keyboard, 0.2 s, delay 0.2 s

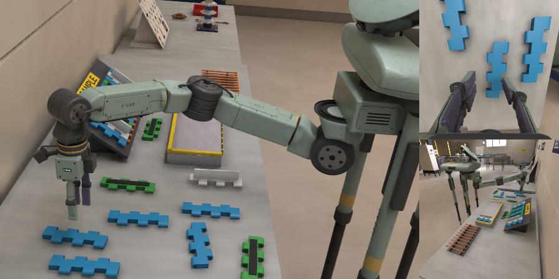R -256 682 923, 1 100 0, -7 0 -100, 48. Base. Camera 769, 3 47 88, 100 -7 0

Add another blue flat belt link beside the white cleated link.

> a1 f7 s1
